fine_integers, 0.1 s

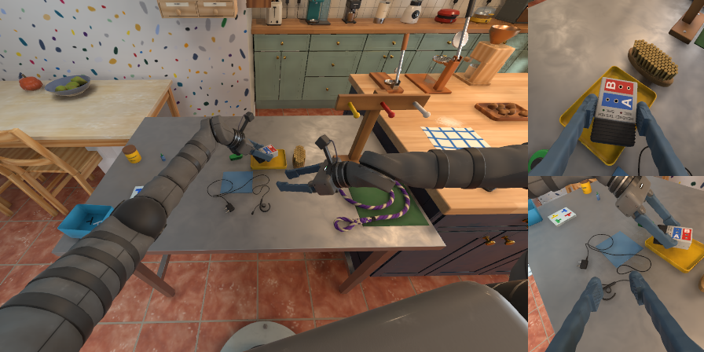R 473 -185 144, 58 57 -59, 70 -71 1, 40. L 705 -173 60, 23 -68 -69, -95 -31 -1, 54. Camera 97 -19 606, 65 -17 -74, -25 -97 0
47347,-18506,14399,-23396,-9679,-11925,3955,70499,-17332,6024,20465,-14937,8782,5412

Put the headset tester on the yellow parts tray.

47370,-18504,14367,-23394,-9673,-11925,3955,70673,-17445,5842,20460,-14926,8784,4428
